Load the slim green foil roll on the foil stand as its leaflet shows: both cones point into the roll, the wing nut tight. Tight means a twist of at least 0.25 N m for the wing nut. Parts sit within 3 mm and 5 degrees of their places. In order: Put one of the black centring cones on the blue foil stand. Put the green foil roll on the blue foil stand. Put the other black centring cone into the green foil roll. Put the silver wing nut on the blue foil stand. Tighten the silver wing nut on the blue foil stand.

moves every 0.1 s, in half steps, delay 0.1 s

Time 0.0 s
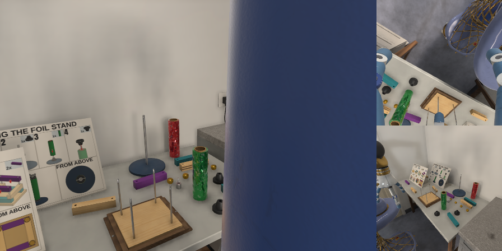C518 R564548369500600501418501443142t500418647i571541647m429541647e554485288

hold
R500494500
R500482500e500482500
R500466500e500464500
R500454500e500456500
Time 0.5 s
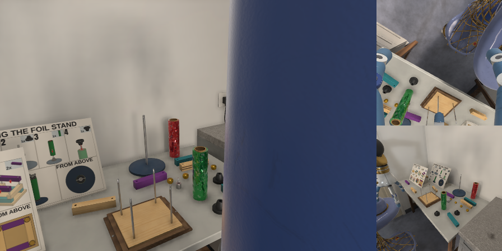C518 R564545369500600501418501443142t500418647i571541647m429541647e554484288

R500450500e500458500
R500452500e500458500
R500456500e500458500
R500456500e500458500
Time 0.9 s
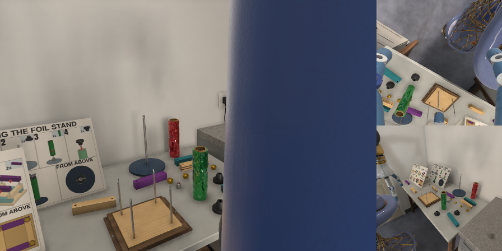C518 R564535369500600501418501443142t500418647i571541647m429541647e554475288

R500462500e500458500
R500474500e500460500
hold
hold
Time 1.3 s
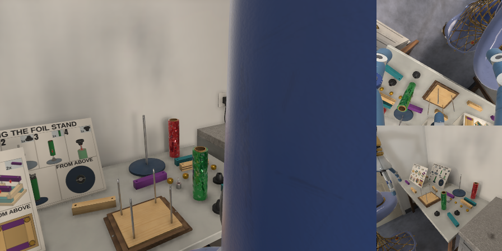C518 R564528369500600501418501443142t500418647i571541647m429541647e554466288

hold
hold
hold
R495508507500504500500t500504500i497498500m503498500
R492518514500506500500t500509500i492495500m508495500
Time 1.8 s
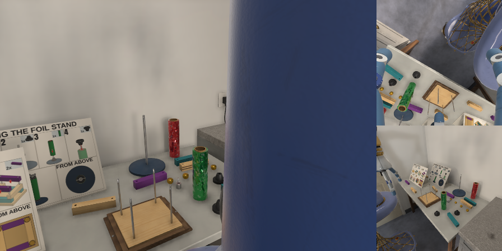C518 R564528369500600501418501443142t500418647i571541647m429541647e554465288

R487530521500510500500t500512500i490494500m510494500
R485540526500514500500t500510500i491495500m509495500
R482552534500518500500t500507500i491495500m509495500
R476560542500522500500t500505500i491495500m509495500
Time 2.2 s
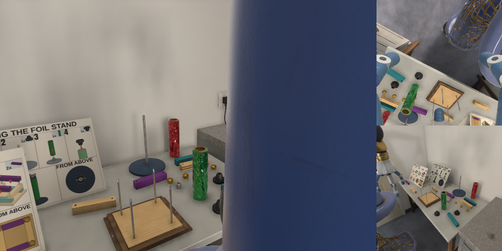C518 R561534373500600500414500449123t500431647i560535647m440535647e551463293

R475564546503524499500t500505500i491495500m509495500
R474566543502522501500t500506500i491495500m509495500
R478556538502520501500t500507500i491495500m509495500
R484542534503516499500t500508500i491495500m509495500e481498546
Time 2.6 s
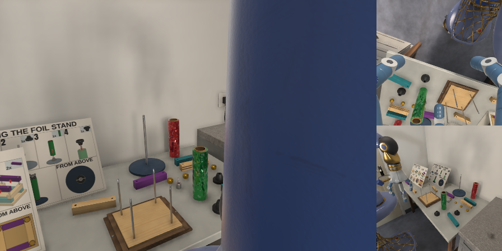C518 R556548382500600500407500463102t500438647i550529647m450529647e540458308

R488536530503514499500t500508500i492495500m508495500
R487546531503516499500t500508500i496498500m504498500
R479560541501520498500t500508500i497498500m503498500
R471568549500522500500t500499500
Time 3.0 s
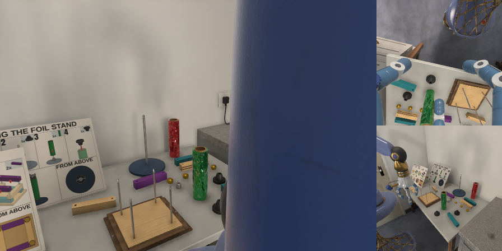C518 R553556388500600500404500473083t500446647i541524647m459524647e544460316

R471570549502524501500t500506499i487493497m513492497
R473568545503524499500t500502500i499500500m501500500
R473566545501524498500t500505500e518532572
R474568548501524498500t500502500e513536574
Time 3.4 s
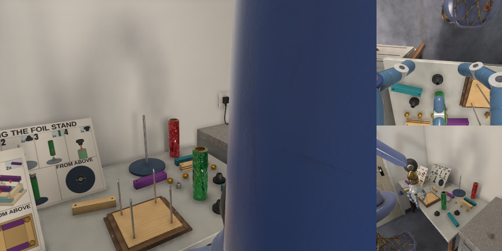C518 R548571398500600500401500490068t500452647i534520646m466519646e556467331

R474568548503524499500e525546571
R472568547503524499500e535558568
R474568548503524499500e533564567
R474568548503524499500e523564566
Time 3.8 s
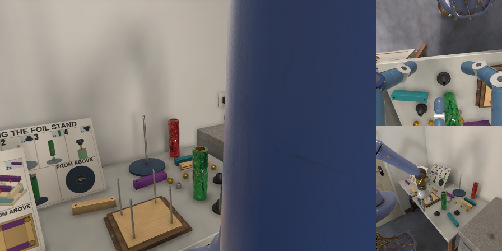C518 R541588409500600499400500510073t500455647i538522647m462522647e562478347

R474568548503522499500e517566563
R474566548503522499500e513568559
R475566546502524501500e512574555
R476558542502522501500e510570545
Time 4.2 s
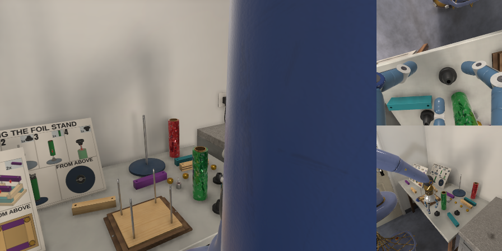C518 R536603419500600499404501527073t500455647i538523647m462523647e566493361

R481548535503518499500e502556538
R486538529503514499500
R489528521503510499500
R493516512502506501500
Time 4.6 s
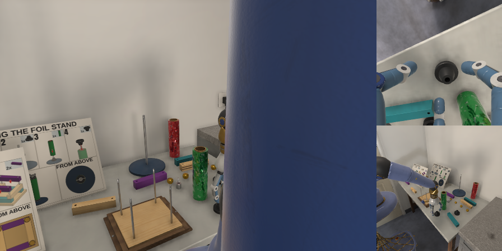C518 R532613426500600499408501539073t500455647i538523647m462523647e566506370

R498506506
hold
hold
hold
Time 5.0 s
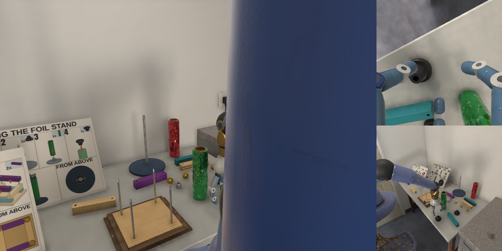C518 R530617429500600500409500542073t500455647i538523647m462523647e565508372

hold
R516498502
R533498505
R550496505
R559496505
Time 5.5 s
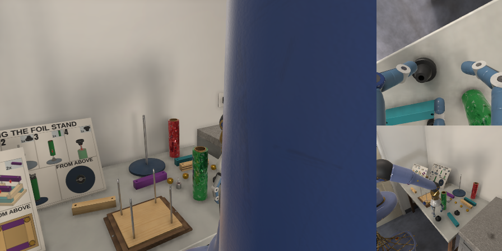C518 R534616429500600500409500542073t500455647i538523647m462523647e567508371

R552496504
R540498503
R521498502
R508500501
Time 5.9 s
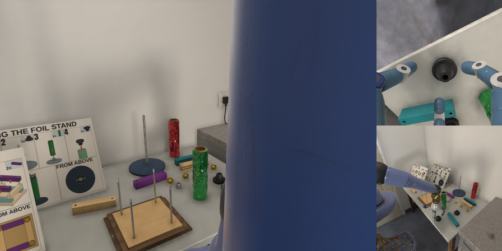C518 R545616430500600500409500542073t500455647i538523647m462523647e572509368

hold
hold
R497518501
R497536501
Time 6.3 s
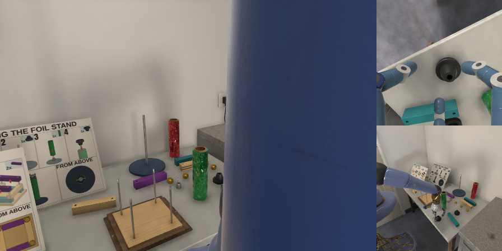C518 R546616430500600500409500542073t500455647i538523647m462523647e572509367

R500544500503500499500
R500544500
R498538499
R498532499
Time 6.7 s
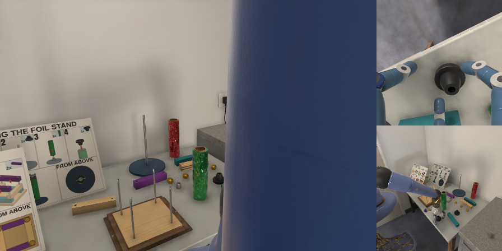C518 R545626431500600501409500542073t500455647i538523647m462523647e572514370

R500518500
hold
hold
Rt500503500i497498500m503498500
Rt500508500i493495500m507495500
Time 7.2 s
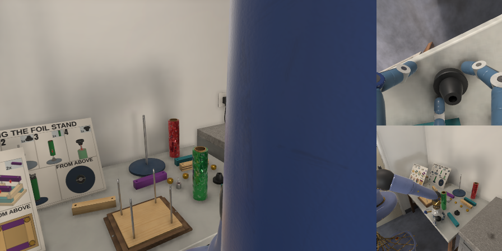C518 R545629431500600501409500542073t500455647i538522647m462523647e572517371

Rt500502500i498499499m502499499
Rt500505499i494496498m506496498
Rt500509498i489494497m511494497
Rt500510498i487493497m513493497
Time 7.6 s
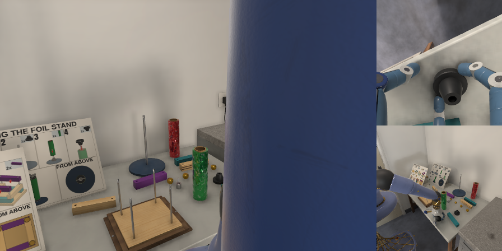C518 R545629431500600501409500542061t500461646i533519646m467519646e572517371

hold
Rm511497498
hold
hold
hold
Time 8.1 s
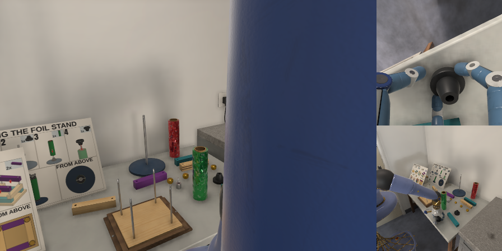C518 R545629431500600501409500542052t500470645i532515646m468515646e572517371

hold
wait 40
R500494500t500499500i491499498m509499498
R500488500t500500501i490498498m510498498
R500484500t500501500
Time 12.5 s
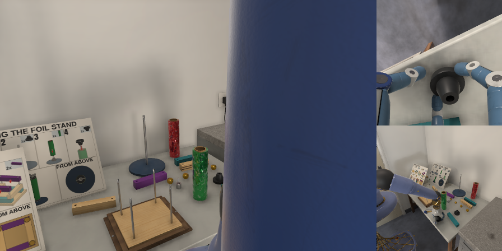C518 R545628431500600501409500542052t500469645i532515646m468515646e572516371

R500484500t500501500i489497498
R500474500
R498460499
R490446494
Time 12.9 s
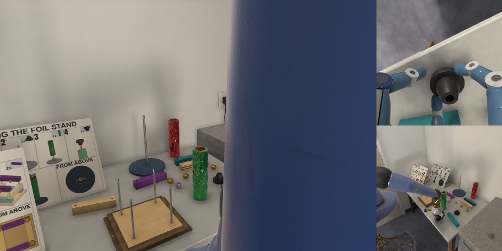C518 R545623431500600501409500542051t500470645i532514646m468514646e572514370

R476436486499498502500e491450481
R458424476501492503500
R439412469503490503500
R428406464505488504500
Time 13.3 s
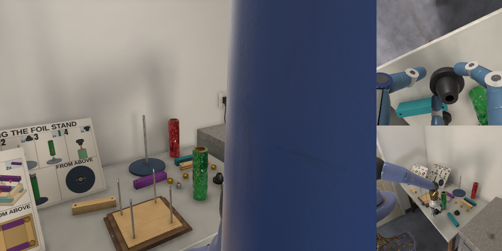C518 R539608427499600502408498539051t500470645i532514646m468514646e571503366

R422406464503488503500
R414410471501488503500
R406416481501486503500
R396426494499484502500
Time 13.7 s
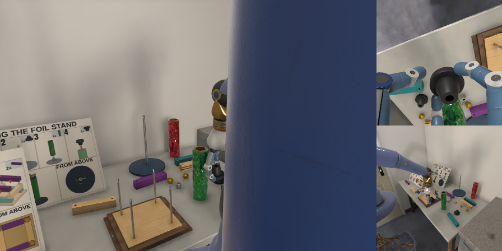C518 R521589420498600506405496531051t500470645i532514646m468514646e565489359

R390438505499484502500
R383450517498484499500
R382458525498484499500
R379464531498484499500
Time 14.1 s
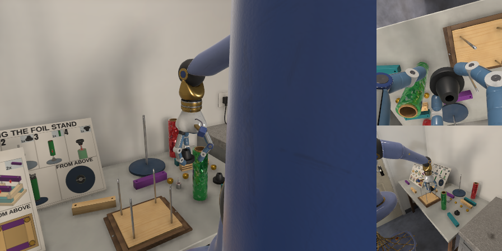C518 R497576422497600505402496519051t500470645i532514646m468514646e554486362

R379464531498484499500
R380462529498484499500
R381460527497484501500e404526539
R382458523499484502500
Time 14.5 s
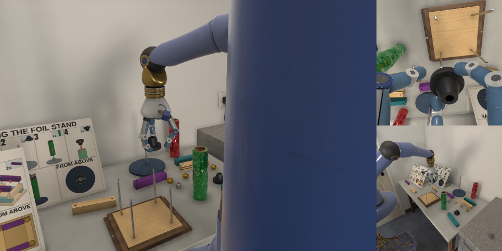C518 R475569427498600502400497509051t500470645i532514646m468514646e537491374

R383456521499484502500
R388456519501486503500
R398458517501486503500
R422464511501488503500
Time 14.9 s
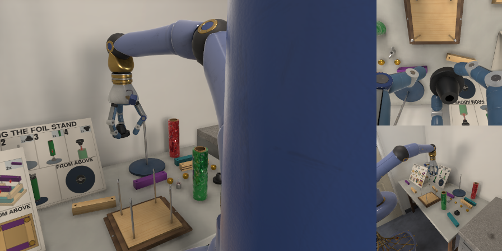C518 R447559432496600499400496497051t500470645i532514646m468514646e514498379

R448476507501492503500
R476488505
R492496503
hold
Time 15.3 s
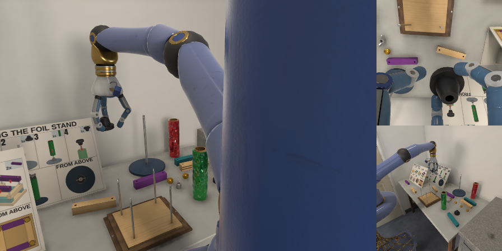C518 R438555433495600499400495492051t500470645i532514646m468514646e500503379

hold
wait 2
B501499500
B503497500
B504496500
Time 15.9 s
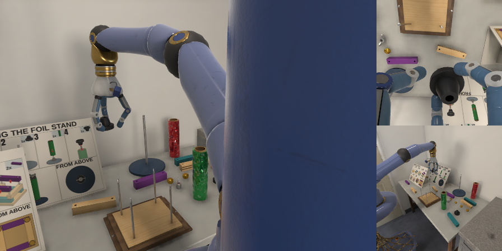C518 R438555433495600499400495492051t500470645i532514646m468514646e500503379

B505496500
B506495500
B506494500
B507493500
